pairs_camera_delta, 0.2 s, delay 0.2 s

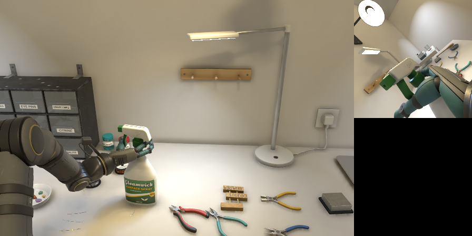R -126 70 994, 24 -46 86, 97 9 -22, 79, tips 12 -8 104, 18 83 106, 3 85 105. Camera 679, -1 -91 -41

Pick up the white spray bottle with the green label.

position x=-11 y=-11 z=-2 rotation rx=-0.3 ry=+1.4 rz=-2.9 grip=-33 thumb thumb_x=+2 thumb_y=+20 thumb_z=+3 index index_x=+0 index_y=-17 index_z=+1 middle middle_x=+0 middle_y=-9 middle_z=+0
